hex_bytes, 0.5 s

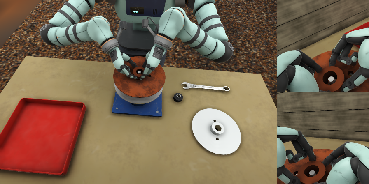R 2 451 394, 76 65 -7, -9 1 -100, 22, tips 11 15 104, 12 62 105, 5 38 53. L 26 450 394, -43 90 4, 8 0 100, 22, tips 9 -17 104, 11 -66 107, 5 -37 53. Base. Camera 638, 2 83 56, 100 -3 0

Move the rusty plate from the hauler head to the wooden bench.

8ED802740800800800EAE8008008008008008008008008008898056E4800800800EAD800800800800800800800800800800800800
